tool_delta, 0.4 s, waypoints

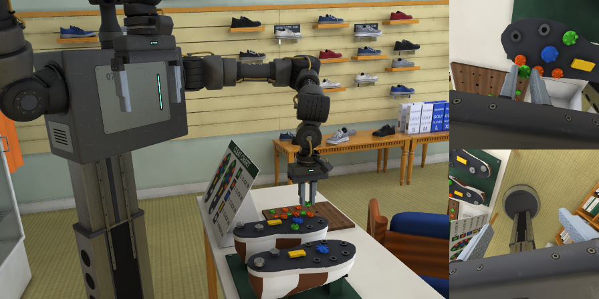R -145 86 661, 0 100 0, -65 0 -76, 110. L 230 452 954, 0 100 1, -98 0 -18, 21. Base. Camera 1442, -1 28 96, 100 5 0

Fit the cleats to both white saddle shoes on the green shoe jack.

R500500500500500500500 L565519521500500500479 B500500500
